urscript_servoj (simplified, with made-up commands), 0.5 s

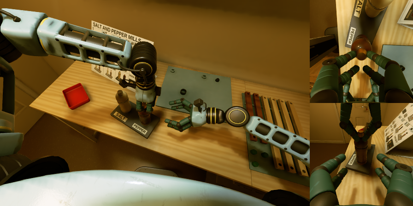R joints 30 64 -60 127 111 -28 29, 360 -29 158, 12 92 -38, 99 -13 0, 66, tips 19 -41 131, 19 41 131, -19 41 131, -19 -41 131. L joints 111 31 -112 119 -79 73 76, 372 71 183, 0 0 -100, 99 -11 0, 19, tips 19 18 131, 19 -17 131, -19 -12 129, -19 11 129. Torso joints 781. Base. Camera 122 8 607, 53 7 -84, 13 -99 0
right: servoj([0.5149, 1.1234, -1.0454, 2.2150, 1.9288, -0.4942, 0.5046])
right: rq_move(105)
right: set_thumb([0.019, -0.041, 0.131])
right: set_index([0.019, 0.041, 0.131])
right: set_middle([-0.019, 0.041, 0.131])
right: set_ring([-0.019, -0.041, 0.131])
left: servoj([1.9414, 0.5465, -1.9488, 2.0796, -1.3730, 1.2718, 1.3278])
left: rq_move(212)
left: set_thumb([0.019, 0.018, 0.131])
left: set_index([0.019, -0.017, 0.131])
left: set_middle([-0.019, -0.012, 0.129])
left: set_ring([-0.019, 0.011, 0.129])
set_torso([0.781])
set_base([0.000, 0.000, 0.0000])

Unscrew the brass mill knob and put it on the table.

right: servoj([0.5135, 1.1228, -1.0454, 2.2139, 1.9299, -0.4941, 0.5018])
right: rq_move(104)
left: servoj([2.0186, 0.5403, -2.0450, 2.0252, -1.3077, 1.2095, 2.4714])
left: rq_move(246)
left: set_thumb([0.019, 0.015, 0.130])
left: set_index([0.019, -0.012, 0.130])
left: set_middle([-0.019, -0.014, 0.130])
left: set_ring([-0.019, 0.012, 0.129])
set_base([0.000, 0.000, 0.0002])
